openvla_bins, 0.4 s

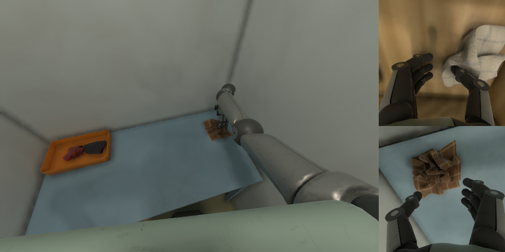R 207 -44 925, -1 62 78, 15 77 -62, 83, tips 0 -51 145, 23 50 147, 0 49 147, -23 50 146. L -337 652 676, -2 56 83, 96 -22 17, 37, tips 0 28 145, 23 -26 147, 0 -26 146, -23 -26 147. Base. Head -6 53. Camera 1649, 0 -60 -80

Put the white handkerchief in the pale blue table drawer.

128 128 128 128 128 128 168 128 128 128 128 128 128 128 128 128 128 128 128 132 121 129 146 104 132 74 128 128 128 128 128 128 128 128 128 128 128 128 128 128 128 128 128
